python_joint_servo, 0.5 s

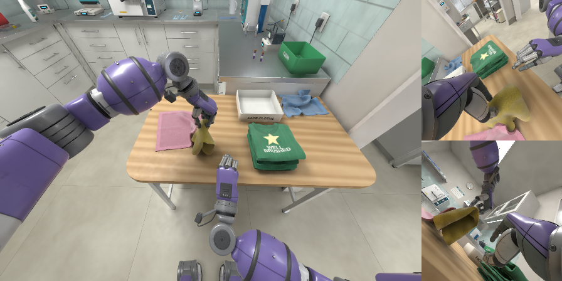R joints 23 22 -62 110 -96 -75 84, 410 -63 869, 87 -28 -41, 45 8 89, 16, tips 15 25 124, 15 69 125, 6 44 74, -10 40 66. L joints 95 26 -67 83 85 -78 -36, 530 29 930, 0 17 -98, -5 98 17, 0, tips 15 -36 123, 16 -57 124, 7 -45 63, -10 -43 56. Torso joints 432. Base. Head 0 52. Camera 161 0 1308, 62 0 -78, 0 -100 0
right.servo_j([0.394, 0.391, -1.082, 1.912, -1.669, -1.303, 1.462])
right.gripper.move(0.016)
right.move_thumb(0.015, 0.025, 0.124)
right.move_index(0.015, 0.069, 0.125)
right.move_middle(0.006, 0.044, 0.074)
right.move_ring(-0.010, 0.040, 0.066)
left.servo_j([1.652, 0.453, -1.175, 1.448, 1.481, -1.358, -0.636])
left.gripper.move(0.000)
left.move_thumb(0.015, -0.036, 0.123)
left.move_index(0.016, -0.057, 0.124)
left.move_middle(0.007, -0.045, 0.063)
left.move_ring(-0.010, -0.043, 0.056)
torso.move(0.432)
base.move(0.000, 0.000, 0.000)
head.move(-0.002, 0.902)

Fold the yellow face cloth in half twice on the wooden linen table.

right.gripper.move(0.017)
right.move_index(0.015, 0.068, 0.125)
right.move_middle(0.006, 0.044, 0.075)
left.servo_j([1.601, 0.554, -1.089, 1.489, 1.575, -1.323, -0.726])
left.move_thumb(0.016, -0.043, 0.121)
left.move_index(0.017, -0.048, 0.121)
left.move_ring(-0.010, -0.042, 0.056)
